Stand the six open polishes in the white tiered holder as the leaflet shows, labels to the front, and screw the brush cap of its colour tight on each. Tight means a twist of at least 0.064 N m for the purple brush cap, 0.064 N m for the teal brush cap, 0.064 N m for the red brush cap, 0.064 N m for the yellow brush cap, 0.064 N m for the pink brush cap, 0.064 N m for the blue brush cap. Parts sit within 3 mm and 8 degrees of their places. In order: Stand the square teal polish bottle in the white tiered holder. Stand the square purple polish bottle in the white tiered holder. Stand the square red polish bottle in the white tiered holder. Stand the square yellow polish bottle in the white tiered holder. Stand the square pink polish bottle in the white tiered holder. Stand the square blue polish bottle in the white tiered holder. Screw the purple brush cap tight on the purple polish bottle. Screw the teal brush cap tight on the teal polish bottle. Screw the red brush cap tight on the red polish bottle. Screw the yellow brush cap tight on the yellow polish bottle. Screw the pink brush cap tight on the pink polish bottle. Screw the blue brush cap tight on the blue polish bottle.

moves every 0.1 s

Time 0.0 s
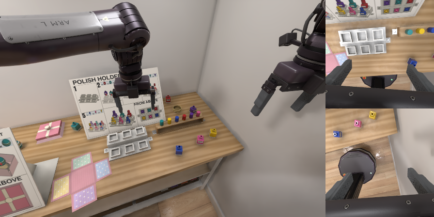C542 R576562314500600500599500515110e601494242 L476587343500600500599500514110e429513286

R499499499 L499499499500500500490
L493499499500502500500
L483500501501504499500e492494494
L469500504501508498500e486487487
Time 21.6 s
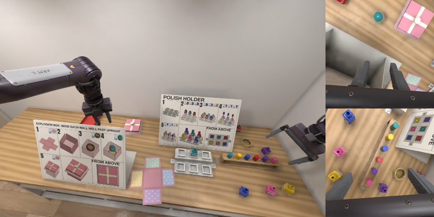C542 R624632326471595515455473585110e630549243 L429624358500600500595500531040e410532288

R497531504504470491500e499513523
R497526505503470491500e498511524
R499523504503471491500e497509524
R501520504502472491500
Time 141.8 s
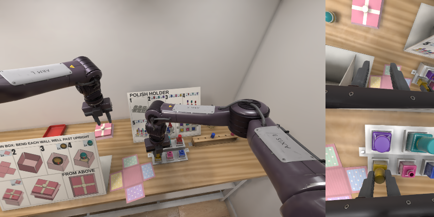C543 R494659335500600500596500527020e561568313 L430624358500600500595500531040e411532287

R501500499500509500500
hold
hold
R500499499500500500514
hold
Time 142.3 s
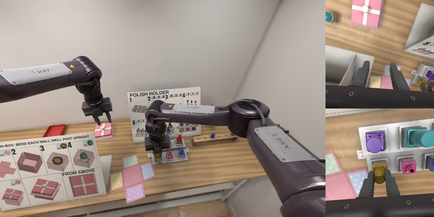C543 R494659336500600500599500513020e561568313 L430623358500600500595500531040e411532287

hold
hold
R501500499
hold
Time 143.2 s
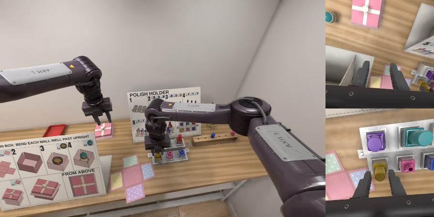C543 R494657335500600500599500513034e561566313 L430623358500600500595500531040e411532287

R516468504500482500500e509459504
R531467508500465500500e519446500
R546474512500459500500e528453495
R555486515499459500500e534470491
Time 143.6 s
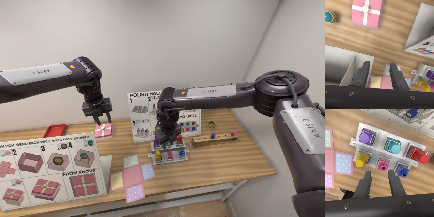C542 R510645340500600501580500560034e570547313 L430624358500600500595500531040e411532287

R559495516499461500500e536487489
R558497517500463500500
R558498517500464500500
R557499516500464500500
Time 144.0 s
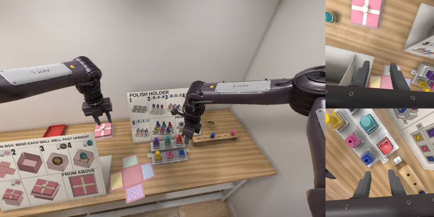C543 R535643348500600500535500594034e586541307 L430624358500600500595500531040e411532287

R557499515500464500500
R557499516500464500500e522503488
R557499517501464499500e520508489
R558500516501463499500e517509490
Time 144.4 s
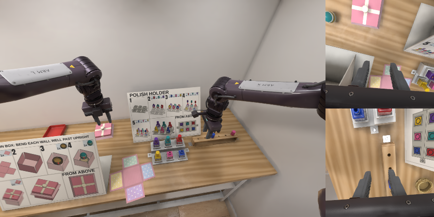C543 R561643356500600500481500598034e598542301 L430623358500600500595500531040e411532287

R557499516500463500500e513508492
R556500516500464500500e508508495
R555501516501464499500e504508498
R553503515501463499500e499509502
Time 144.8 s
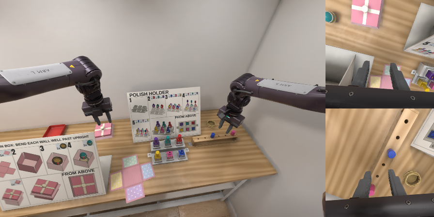C543 R586644364500600500432500573034e603545297 L430623358500600500595500531040e411532287

R549507514500463500500e495511506
R545511512500463500500e489517510
R531515509501469499500e490517510
R517517504501477499500e491518509
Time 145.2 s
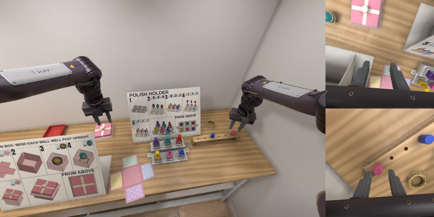C543 R602649369500600499406500535034e601550299 L430623358500600500595500531040e410532287

R506510500501488500500
R500502498500496500500
hold
hold
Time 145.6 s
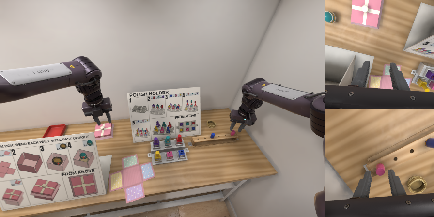C543 R604652369500600499403500524034e601553300 L430623357500600500595500531040e410532287

hold
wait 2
R498499498
hold
hold
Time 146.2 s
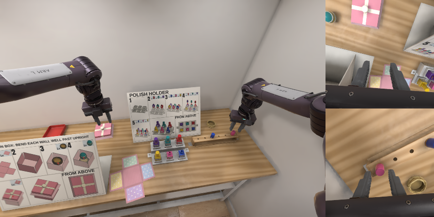C543 R604652369500600499403500524034e601553300 L430623358500600500595500531040e411532287

hold
R499506498
R499513498
R499515498
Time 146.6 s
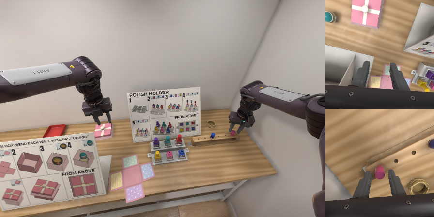C543 R604656369500600499403500524034e600555300 L430623358500600500595500531040e411532287

R499514498
R499508498
hold
hold
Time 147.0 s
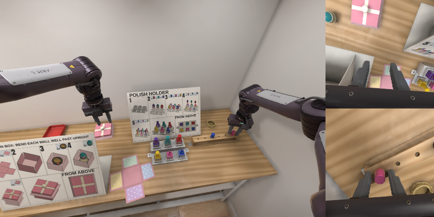C543 R604660369500600499403500525034e599557301 L430623357500600500595500531040e411532287

R499498498501500500466
hold
hold
hold
